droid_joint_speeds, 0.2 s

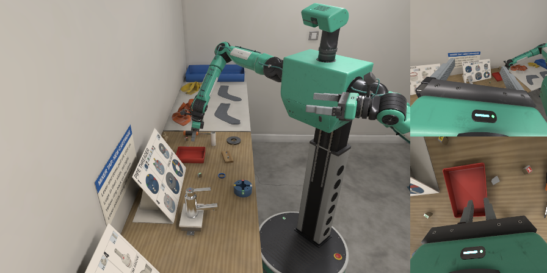R joints 29 94 -69 112 62 -44 73, 392 -577 959, 22 -10 -97, -63 -77 -6, 25. L joints 37 70 -5 126 -54 44 -28, 482 241 1491, 42 -91 -7, -91 -41 -7, 110. Torso joints 823. Base. Camera 1274 736 1899, -51 -69 -51, -79 61 -4

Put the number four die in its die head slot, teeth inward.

[-0.04, -0.02, -0.04, -0.49, 1.05, 0.38, 0.44, 0.71, 0.00, 0.00, 0.00, 0.00, 0.00, 0.00, 0.00, 0.00, 0.000, 0.000, 0.000, 0.00]
